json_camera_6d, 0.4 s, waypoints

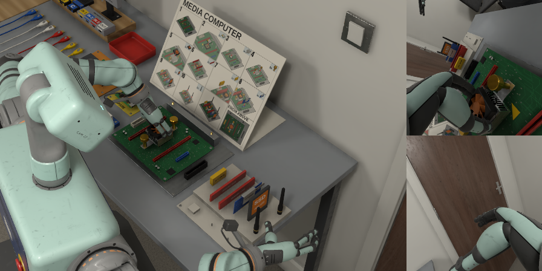R 183 197 1270, 34 -39 86, 94 16 -30, 81, tips 13 -10 103, 18 89 104, 3 90 105. L -129 -16 1745, 18 53 83, -69 -53 49, 48, tips 10 -5 104, 16 -65 105, 3 -66 104. Base. Camera 1306, 1 -69 -72
{"right": {"position": [0.183, 0.197, 1.270], "rotation": [0.022, -0.908, -0.419, 0.940, 0.162, -0.302], "gripper": 0.081, "thumb": [0.013, -0.010, 0.103], "index": [0.018, 0.089, 0.104], "middle": [0.003, 0.090, 0.105]}, "left": {"position": [-0.129, -0.016, 1.745], "rotation": [-0.696, 0.665, -0.270, -0.695, -0.529, 0.487], "gripper": 0.048, "thumb": [0.010, -0.005, 0.104], "index": [0.016, -0.065, 0.105], "middle": [0.003, -0.066, 0.104]}, "base": [0.000, 0.000, 0.000]}

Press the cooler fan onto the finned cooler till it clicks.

{"right": {"position": [0.184, 0.197, 1.270], "rotation": [0.022, -0.908, -0.419, 0.940, 0.162, -0.301], "gripper": 0.081, "thumb": [0.013, -0.010, 0.103], "index": [0.018, 0.089, 0.104], "middle": [0.003, 0.090, 0.105]}, "left": {"position": [-0.129, -0.015, 1.746], "rotation": [-0.697, 0.664, -0.270, -0.694, -0.531, 0.487], "gripper": 0.063, "thumb": [0.012, 0.001, 0.104], "index": [0.017, -0.076, 0.106], "middle": [0.003, -0.076, 0.105]}, "base": [0.000, 0.000, 0.000]}
